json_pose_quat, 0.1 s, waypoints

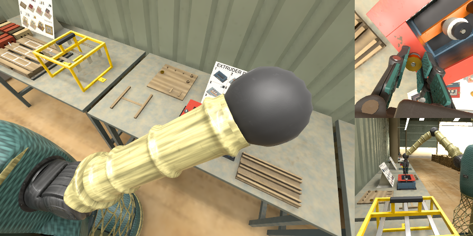R 535 -762 134, 0 0 -100, 92 40 0, 25. Base. Camera 28 -498 863, 57 8 -82, 21 -98 5
{"arm": {"position": [0.535, -0.762, 0.134], "rotation": [0.002, 0.549, 0.836, -0.001], "gripper": 0.025}, "base": [0.000, 0.000, 0.000]}

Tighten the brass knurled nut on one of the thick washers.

{"arm": {"position": [0.535, -0.761, 0.133], "rotation": [0.002, 0.801, 0.599, 0.001], "gripper": 0.000}}
